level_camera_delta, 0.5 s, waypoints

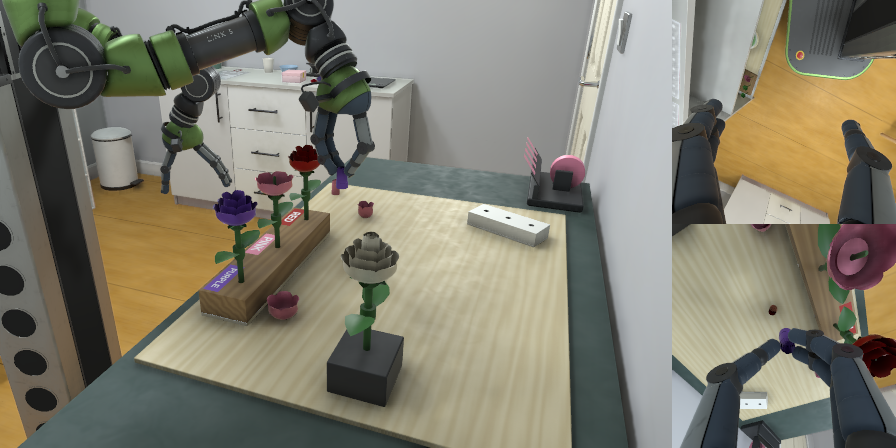R 13 274 817, 0 100 1, -78 0 63, 10, tips 0 -13 146, 12 13 146, -12 16 147. L -325 440 1172, 15 99 0, -99 15 1, 126, tips 0 75 145, 12 -74 147, -12 -74 147. Base. Camera 1308, 0 42 91, 100 0 0

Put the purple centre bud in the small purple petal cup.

R370441388499524501490t500504499i500498499m500497499 L500500500 B500500500
